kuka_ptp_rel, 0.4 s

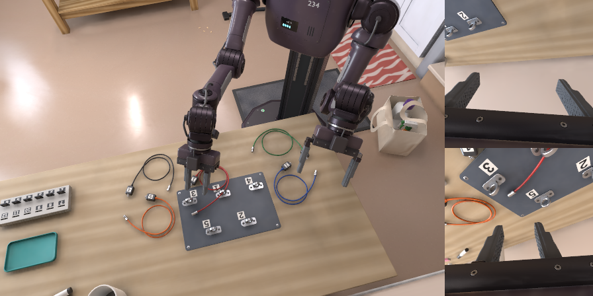R joints 53 -11 -11 59 -13 -75 18, 761 -13 122, 57 19 -80, -22 97 8, 44. L joints 25 -3 12 120 -22 -100 25, 585 281 202, 70 9 -71, -25 96 -12, 110. Torso joints 635. Camera 995 268 908, -42 -31 -85, -53 85 -5

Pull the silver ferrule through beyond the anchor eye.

END
